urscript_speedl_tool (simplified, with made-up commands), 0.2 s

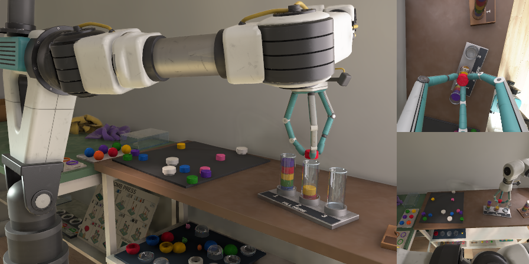R 265 249 936, 10 99 4, -91 11 -39, 27, tips 0 -20 199, 16 10 199, -17 10 199. Base. Camera 388, 0 21 98, 100 0 0

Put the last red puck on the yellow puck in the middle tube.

speedl(in_tool([-0.001, 0.000, 0.014, 0.00, 0.00, 0.00]), a=5)
rq_move(238)
set_thumb([0.000, 0.000, 0.000])
set_index([0.000, 0.000, 0.000])
set_middle([0.000, 0.000, 0.000])
set_base([0.000, 0.000, 0.00])
